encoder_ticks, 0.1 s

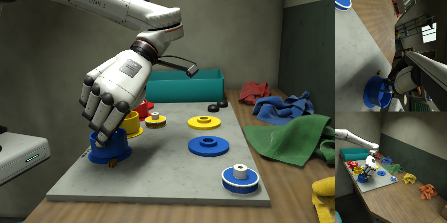R joints -18 30 84 -78 125 46, 547 27 873, -52 -11 -85, 19 -98 1, 0, tips 22 51 176, 23 80 178, 9 63 92, -14 59 82, -31 59 74. Torso joints 355. Base. Camera 898 -397 1095, -40 87 -30, 92 40 -5
1847,2388,2999,1157,3469,2573,0,22,51,176,23,80,178,9,63,92,-14,59,82,-31,59,74,355,0,0,2048

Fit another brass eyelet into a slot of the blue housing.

1847,2387,3000,1158,3468,2574,2,22,50,176,23,83,178,9,63,91,-15,60,82,-30,59,74,355,0,0,2048
